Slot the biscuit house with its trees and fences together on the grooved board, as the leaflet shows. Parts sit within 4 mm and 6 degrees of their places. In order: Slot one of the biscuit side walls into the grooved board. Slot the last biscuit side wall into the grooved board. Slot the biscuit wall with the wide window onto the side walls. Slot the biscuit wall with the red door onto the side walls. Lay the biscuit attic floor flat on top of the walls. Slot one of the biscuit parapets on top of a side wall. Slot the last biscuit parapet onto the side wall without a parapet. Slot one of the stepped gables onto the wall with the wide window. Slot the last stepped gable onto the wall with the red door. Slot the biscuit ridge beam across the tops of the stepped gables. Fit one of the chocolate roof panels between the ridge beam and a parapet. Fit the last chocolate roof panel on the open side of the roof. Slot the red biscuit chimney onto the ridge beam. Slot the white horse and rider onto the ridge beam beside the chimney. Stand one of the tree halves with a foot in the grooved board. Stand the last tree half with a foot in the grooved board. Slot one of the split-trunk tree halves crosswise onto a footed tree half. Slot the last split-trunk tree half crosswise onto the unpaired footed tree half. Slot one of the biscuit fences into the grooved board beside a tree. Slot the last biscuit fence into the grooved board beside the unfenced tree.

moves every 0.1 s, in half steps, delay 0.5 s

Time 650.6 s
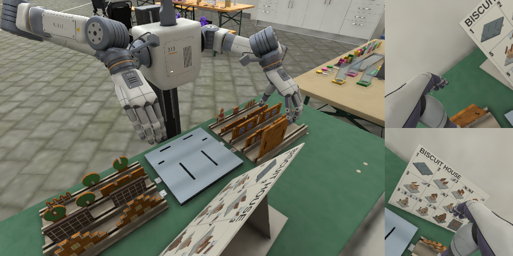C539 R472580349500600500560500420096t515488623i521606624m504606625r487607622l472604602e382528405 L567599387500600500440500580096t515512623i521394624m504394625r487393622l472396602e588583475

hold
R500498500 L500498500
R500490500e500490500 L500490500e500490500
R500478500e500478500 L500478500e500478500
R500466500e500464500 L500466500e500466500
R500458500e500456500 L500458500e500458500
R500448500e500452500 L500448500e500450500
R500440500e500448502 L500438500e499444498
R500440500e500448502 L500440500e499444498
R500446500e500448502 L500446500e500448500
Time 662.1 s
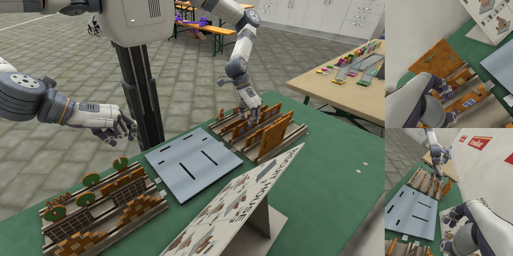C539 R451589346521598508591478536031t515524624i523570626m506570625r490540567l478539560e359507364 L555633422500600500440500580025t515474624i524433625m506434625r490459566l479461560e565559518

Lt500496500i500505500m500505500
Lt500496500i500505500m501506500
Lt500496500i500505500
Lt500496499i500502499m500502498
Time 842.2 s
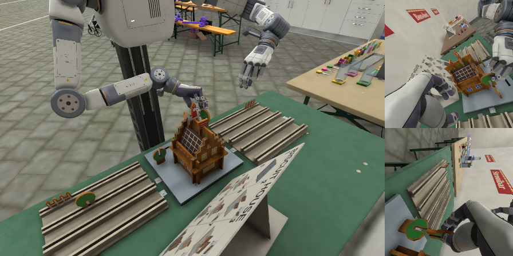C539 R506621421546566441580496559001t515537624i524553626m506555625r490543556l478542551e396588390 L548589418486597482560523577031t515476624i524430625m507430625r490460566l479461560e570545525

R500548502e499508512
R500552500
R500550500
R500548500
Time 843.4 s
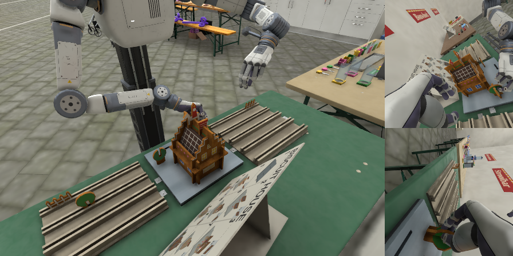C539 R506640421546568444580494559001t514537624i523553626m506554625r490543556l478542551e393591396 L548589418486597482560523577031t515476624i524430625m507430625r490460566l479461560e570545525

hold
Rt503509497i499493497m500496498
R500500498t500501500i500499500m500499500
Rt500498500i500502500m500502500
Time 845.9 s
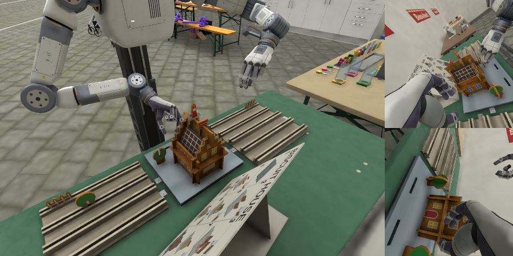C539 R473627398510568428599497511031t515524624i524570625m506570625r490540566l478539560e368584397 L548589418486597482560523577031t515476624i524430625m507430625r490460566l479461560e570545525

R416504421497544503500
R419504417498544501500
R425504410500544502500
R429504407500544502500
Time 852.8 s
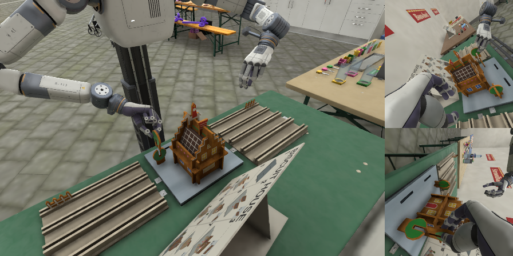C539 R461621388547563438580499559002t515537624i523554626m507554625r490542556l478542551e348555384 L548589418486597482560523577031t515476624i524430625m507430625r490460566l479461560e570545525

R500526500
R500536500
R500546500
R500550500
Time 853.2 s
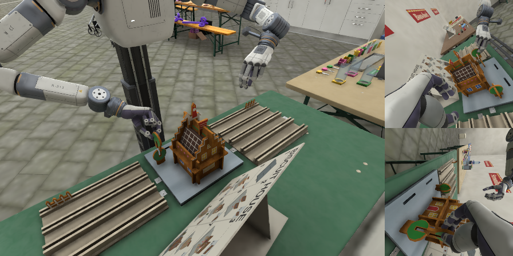C539 R461623387550566444576497565002t515537624i523554626m507554625r490542556l478542551e348553382 L548589418486597482560523577031t515476624i524430625m507430625r490460566l479461560e570545525

R500550500
R500548500
R500544500
R500538500
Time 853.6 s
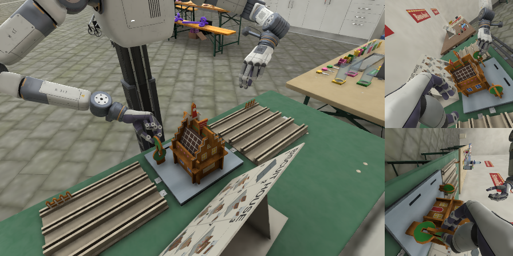C539 R461627387550566444576497565002t515537624i523554626m507554625r490542556l478542551e348556384 L548589419486597482560523577031t515476624i524430625m507430625r490460566l479461560e570545525

R500526500
R500514502
hold
hold
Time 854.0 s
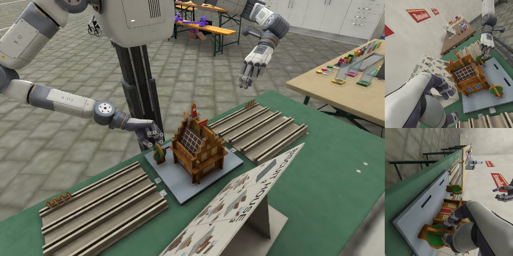C539 R461638387550566444576497565002t515537624i523554626m507554625r490542556l478542551e349563388 L548589418486597482560523577031t515476624i524430625m507430625r490460566l479461560e570545525

hold
Rt501508497i499495498m499497498
R498500500t501500500i500500501m500499500
Rt500498500i500502500m500502500
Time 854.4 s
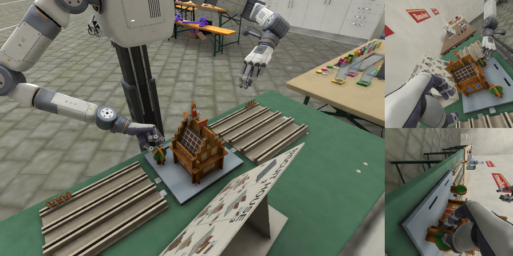C539 R461642387551566444576497565002t515537624i523554626m507554625r490542556l478542551e350567392 L548589418486597482560523577031t515476624i524430625m507430625r490460566l479461560e570545525

Rt500496500i500504500m501504500
Rt500490500i500513499m500512500r500499502l500499501
R502496500t500487500i500515499m500513500r500497503l500500503
R502478500t500492500i500511499r500498506l500499503
R500458498i500504500r500499504l501498506
R499438498r500500503
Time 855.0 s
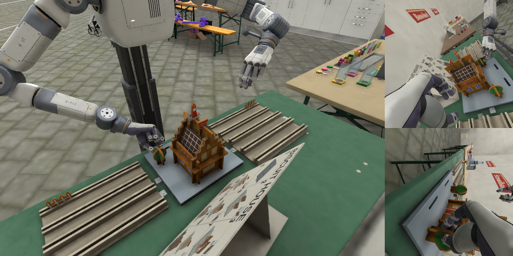C539 R461642387551566444576497565004t515536624i524555627m506555625r490542556l478542551e350567392 L548589418486597482560523577031t515476624i524430625m507430625r490460566l479461560e570545525

R493432496502504500500r500500502l500500503
R478440487508514500500r500500502l500500502
R461460474515524497500r500500502
R447482465519532496500r500500502e458466523
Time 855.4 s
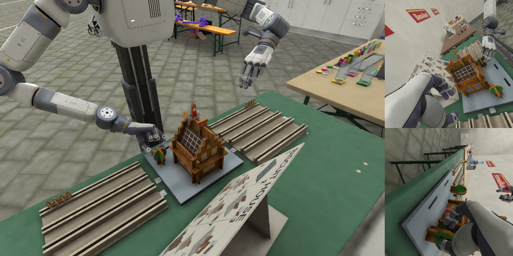C539 R461641388550566444576497565030t515524624i523569625m507568625r490540559l478541553e350566391 L548589418486597482560523577031t515476624i524430625m507430625r490460566l479461560e570545525

R441496461521534497500r500500502e459470527
R441504461521534499500e464476529
R442508460523536499500
R441508461523536499500
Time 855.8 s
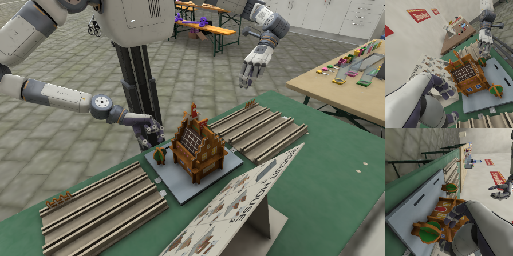C539 R460629386548567444578496563031t515524624i523570625m507570625r490540563l478540558e347557386 L548589418486597482560523577031t515476624i524430625m507430625r490460566l479461560e570545525

R442506460521536499500
R441506461521536499500
R442508460521536499500
R440508459521536499500
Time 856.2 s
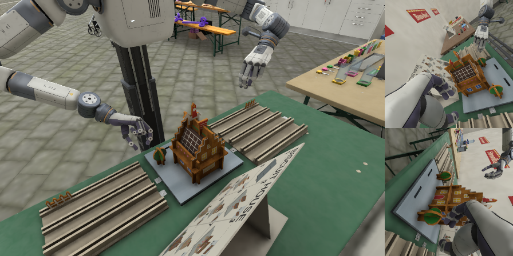C539 R449627380538574444589488544031t515524624i523570625m507570625r490540566l478539559e339551390 L548589418486597482560523577031t515476624i524430625m507430625r490460566l479461560e570545525

R440508459521536499500
R442506460521536497500
R442506460521536497500
R440508459521534499500e493466494
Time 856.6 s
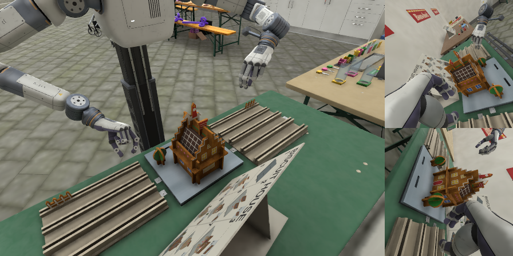C539 R437629372526582448596482520031t515524624i523570625m507570625r490540566l478539559e334546395 L548589418486597482560523577031t515476624i524430625m507430625r490460566l479461560e570545525

R440508459523534499500e496464489
R442508458523536499500e496466489
R442508460521536499500e498470489
R440508459521536499500e499468487
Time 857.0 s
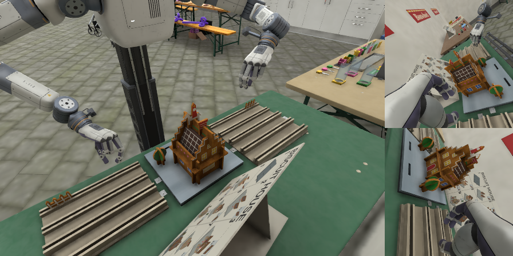C539 R426631365515588456598480494031t515524624i523570625m507570625r490540566l478539559e331541398 L548589418486597482560523577031t515476624i524430625m507430625r490460566l479461560e570545525

R438508459521536499500e501470488
R440506459523536499500
R440506457521534499500
R440508457521534499500
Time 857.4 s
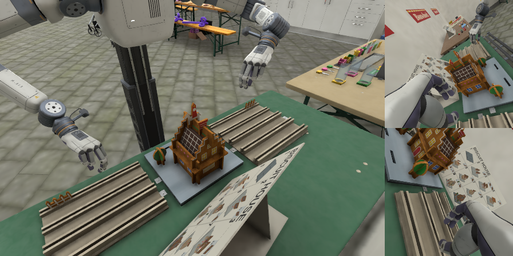C539 R415632358509593465594481472031t515524624i523570625m507570625r490540566l478539559e329535397 L548589418486597482560523577031t515476624i524430625m507430625r490460566l479461560e570545525

R438510457521536499500e501486494
R440514459523536499500e504490491
R443522462521532499500
R461530472515522499500
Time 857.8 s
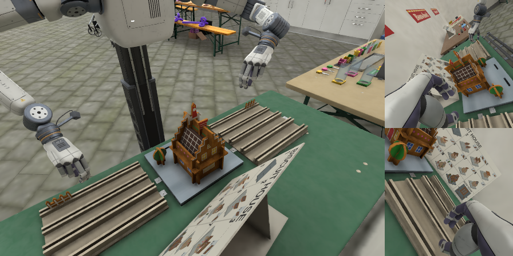C539 R402634350502598479583486446031t515524624i523570625m507570625r490540566l478539559e329530395 L548589418486597482560523577031t515476624i524430625m507430625r490460566l479461560e570545525

R477536484
R493526494502504500500
R498514500
hold
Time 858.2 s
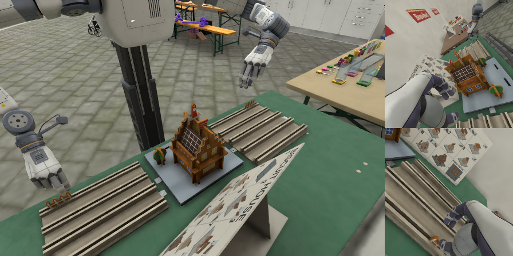C539 R391636343500600493568495427031t515524624i523570625m507570625r490540566l478539559e330526393 L548589418486597482560523577031t515476624i524430625m507430625r490460566l479461560e570545525

hold
hold
R500516500t500504500i500495500m500496500
R500534500
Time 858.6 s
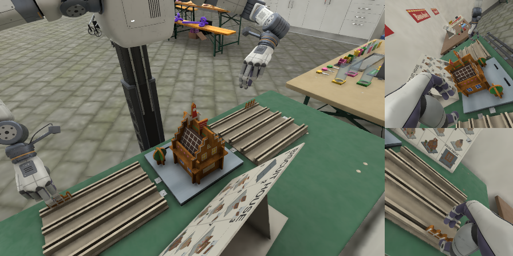C539 R385642339501600500560500420031t515524624i523570625m507570625r490540566l478539559e331529391 L548589418486597482560523577031t515476624i524430625m507430625r490460566l479461560e570545525

R500542500498502500500t500504500i500495500m500496500
R500536500t500504500i500495500m500496500
R500524502i500495500m500496500
R500512500t500503500i500495500m500496500
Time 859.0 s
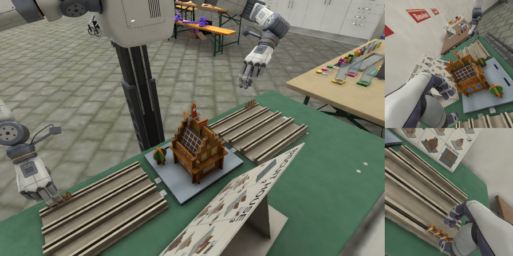C539 R385642339500600500560500420031t515524624i523570625m507570625r490540566l478539559e331529391 L548589418486597482560523577031t515476624i524430625m507430625r490460566l479461560e570545525

R500504500t500503500i500494500m500496500
R500502500t500504500i500494500m500496500
Rt500504500i500494499m500496500
Rt500504500i500494499m500496500
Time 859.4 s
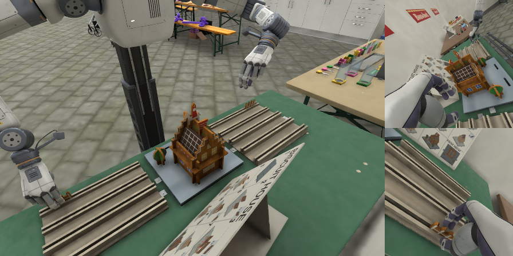C539 R385648339501600499559499420020t515528624i523564626m507565625r490540566l478539559e332537393 L548589418486597482560523577031t515476624i524430625m507430625r490460566l479461560e570545525

Rt500504500i500499500m500495500
Rt500499500m500495500
Rm500495500
Rt500505499i499496499m499499499
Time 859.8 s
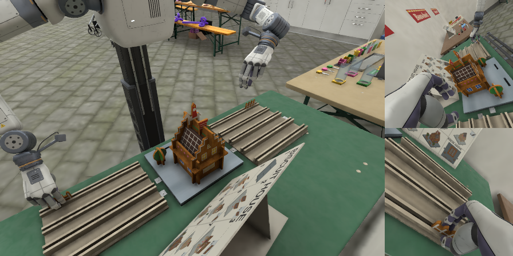C539 R385650339500600499559499420010t515532624i524557626m507559625r490540566l478539559e332538394 L548589418486597482560523577031t515476624i524430625m507430625r490460566l479461560e570545525

R500498502t501513497i499493498m499496497r500501498l501500498
R500494502t502518494i498491496m499493495r500500497
R498476500t502517494i498490496m499492496r500500497l501500497
R498458500m499491496r500500497
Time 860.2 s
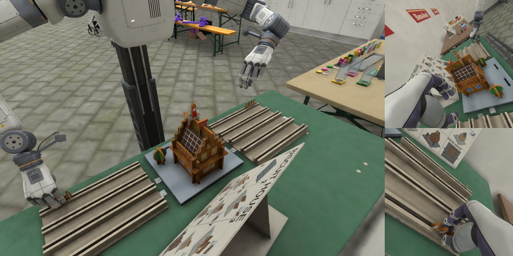C539 R385650339501600499559499419005t515535625i524555626m507555626r490540566l478539559e332538394 L548589418486597482560523577031t515476624i524430625m507430625r490460566l479461560e570545525

R503448503i497490496r500500497l501500498
R508450508r500500497l500500498
R514452511m500492496r500500497l500500498e492458500
R530462530e485482519
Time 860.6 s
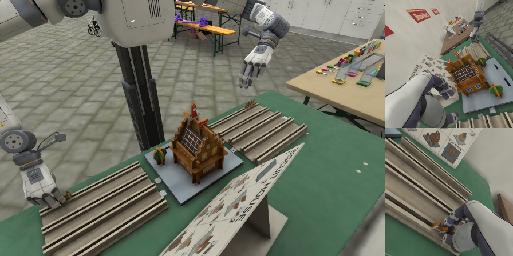C539 R385650339500600499559499419002t515536624i524554626m506554625r490540564l479539558e332538394 L548589418486597482560523577031t515476624i524430625m507430625r490460566l479461560e570545525

R557478557t501517494r500501498l500501498
R576492578
R585498586
R586502588r500501498l500501499
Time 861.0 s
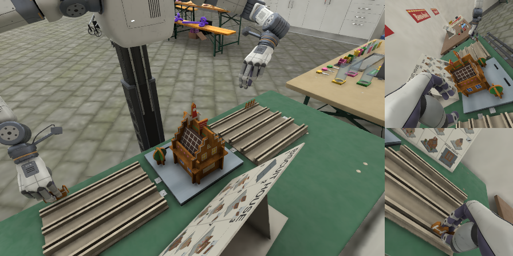C539 R385641340500600499559499419002t515537624i523553626m506554625r490540561l479539555e331530392 L548589418486597482560523577031t515476624i524430625m507430625r490460566l479461560e570545525

R586504586
R586506586
R586504586500498500500r499502499l500501499
R586504588
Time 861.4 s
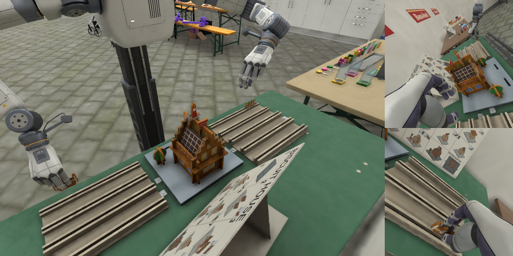C539 R394636349500600499559499419002t515537624i523553626m507554625r490541558l479540553e329529395 L548589418486597482560523577031t515476624i524430625m507430625r490460566l479461560e570545525

R588504589
R587504582e540604555
R591504577e553604554
R596504570e566604551
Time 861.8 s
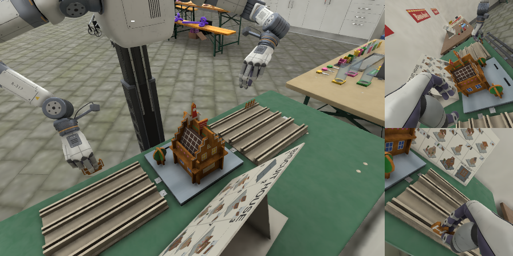C539 R411637365500600499559499419002t515537624i523553625m507554625r490541556l478541552e329542401 L548589418486597482560523577031t515476624i524430625m507430625r490460566l479461560e570545525

R604506566e580604552
R610506557e594600547
R612506549e603590541
R607510542500500500500e605578535
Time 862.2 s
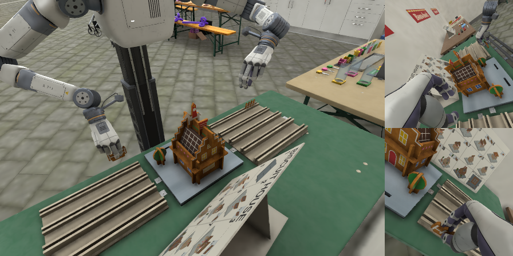C539 R427638382500600499560499420002t515537624i523553625m507554625r490543556l478542551e334562412 L548589418486597482560523577031t515476624i524430625m507430625r490460566l479461560e570545525

R602516537e602564530
R574526526e575542524
R540536514e542520514
R511532505m499493497e513506507
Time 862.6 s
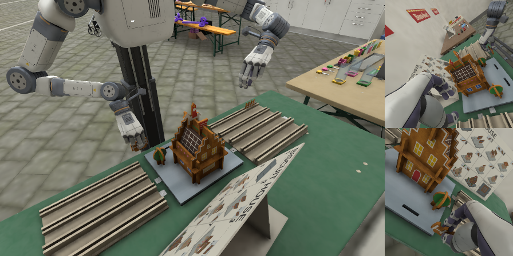C539 R446639394500600499560499420002t515537624i523553625m507554625r490543556l478542551e349581421 L548589418486597482560523577031t515476624i524430625m507430625r490460566l479461560e570545525

Re501502502
hold
hold
hold
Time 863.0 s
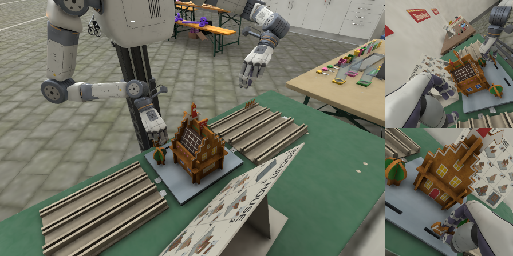C539 R465641401500600499560499420002t515537624i523553625m507554625r490543556l478542551e367594427 L548589418486597482560523577031t515476624i524430625m507430625r490460566l479461560e570545525

R500508500498504501500
R500512500497508503500
R500516502
R500514500
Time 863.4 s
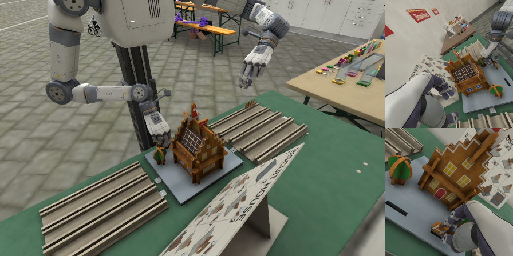C539 R467645402500600499560499420002t514537624i523553625m506554626r490543556l478542551e369595428 L548589418486597482560523577031t515476624i524430625m507430625r490460566l479461560e570545525

R498518500
R500518498
R500512500
hold
